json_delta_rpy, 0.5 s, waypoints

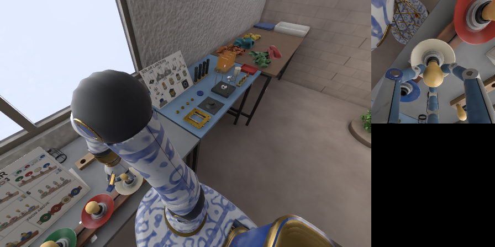R 355 57 955, 2 0 -100, 98 22 2, 36, tips 0 -26 146, 23 13 145, -23 13 146. Base. Camera -12 90 1602, 41 -51 -76, -78 -62 0

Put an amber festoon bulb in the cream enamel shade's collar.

{"arm": {"position": {"x": 0.0, "y": 0.1, "z": -1.8}, "rotation": {"roll": 0.5, "pitch": 0.9, "yaw": -62.3}, "grip": 0.15, "thumb": {"thumb_x": 0.0, "thumb_y": 10.3, "thumb_z": -4.1}, "index": {"index_x": -12.9, "index_y": -7.5, "index_z": -5.1}, "middle": {"middle_x": 11.2, "middle_y": -8.8, "middle_z": -4.4}}}
